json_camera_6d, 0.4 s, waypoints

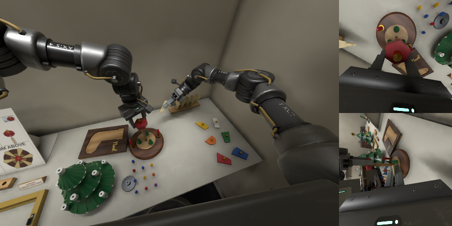R -25 -40 652, -76 65 9, 14 3 99, 2. L -145 42 535, 0 68 74, -72 51 -47, 51. Base. Camera 606, 0 -68 -74
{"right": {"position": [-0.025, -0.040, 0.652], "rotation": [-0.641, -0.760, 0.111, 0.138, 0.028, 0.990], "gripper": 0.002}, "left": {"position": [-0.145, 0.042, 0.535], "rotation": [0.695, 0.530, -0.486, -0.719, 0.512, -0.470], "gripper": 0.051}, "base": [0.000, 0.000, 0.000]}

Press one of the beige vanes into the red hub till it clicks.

{"right": {"position": [-0.041, -0.021, 0.603], "rotation": [-0.520, -0.847, 0.111, -0.224, 0.260, 0.939], "gripper": 0.000}, "left": {"position": [-0.145, 0.042, 0.535], "rotation": [0.694, 0.531, -0.486, -0.720, 0.512, -0.469], "gripper": 0.042}, "base": [0.000, 0.000, 0.000]}
